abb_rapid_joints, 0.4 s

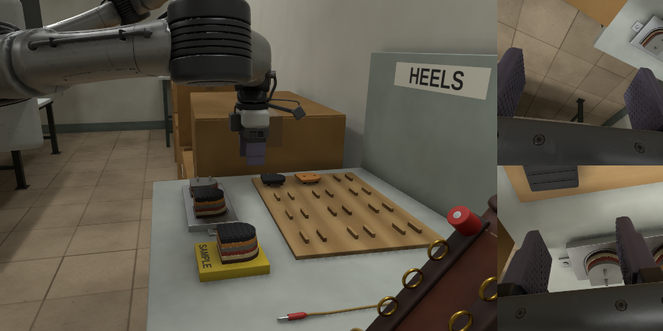R joints 101 56 -108 112 93 -80 74, 479 -282 864, -1 0 -100, -32 -95 0, 61. L joints 113 11 -86 93 113 -97 84, 447 -41 1083, 0 0 -100, 0 -100 0, 94. Torso joints 199. Base. Camera 63 -974 1091, 49 82 -30, 86 -51 0
T_ROB_R: MoveAbsJ [101.3,55.9,-107.9,112.4,92.9,-79.9,73.7], vmax, fine, tool0;
T_ROB_R: g_MoveTo 61.4;
T_ROB_L: MoveAbsJ [112.9,11.1,-86.1,92.6,113.0,-96.9,83.7], vmax, fine, tool0;
T_ROB_L: g_MoveTo 94.0;
Set_torso [199.1];
Set_base [0.0,0.0,0.0];

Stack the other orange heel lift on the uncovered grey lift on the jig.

T_ROB_R: MoveAbsJ [97.4,46.8,-107.1,89.7,95.1,-78.5,60.0], vmax, fine, tool0;
T_ROB_L: MoveAbsJ [113.0,11.1,-86.0,92.5,113.2,-97.0,83.7], vmax, fine, tool0;
Set_torso [197.6];
Set_base [0.1,0.1,0.0];
